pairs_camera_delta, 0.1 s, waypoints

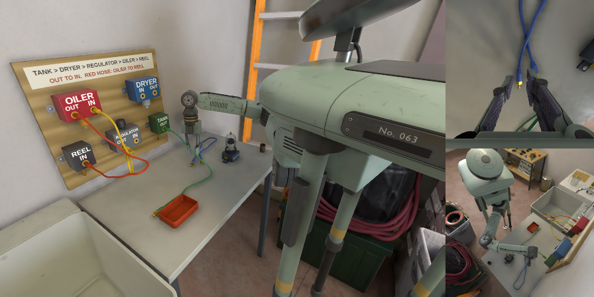R -141 11 1044, 1 92 40, 99 4 -11, 27. Base. Camera 577, -1 -87 -49

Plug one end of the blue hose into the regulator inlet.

position x=+0 y=+5 z=+3 rotation rx=+0.2 ry=+0.8 rz=+0.8 grip=-3 | base forward=+0 left=+0 turn_left=+0.0
